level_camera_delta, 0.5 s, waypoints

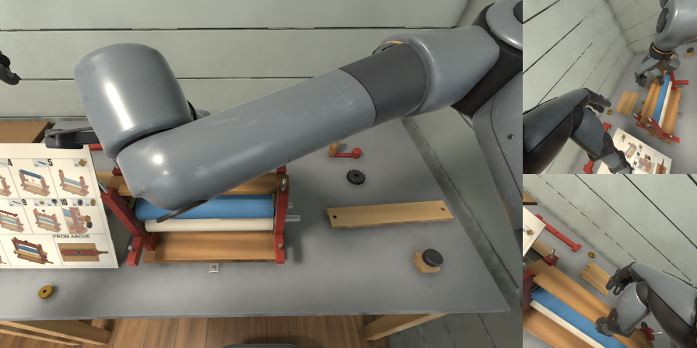R -118 314 280, 1 100 0, -2 0 100, 54, tips 17 12 123, 27 82 125, 6 82 124, -16 82 121. L -349 156 243, 1 100 1, -57 1 -82, 96, tips 17 13 122, 29 -106 123, 6 -107 125, -18 -107 121. Base. Head 0 50. Camera 601, 0 77 64, 100 0 0

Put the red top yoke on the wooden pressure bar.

R500396500500500500500t500500500i500500500m500500500r500500500 L500420500 B500500500
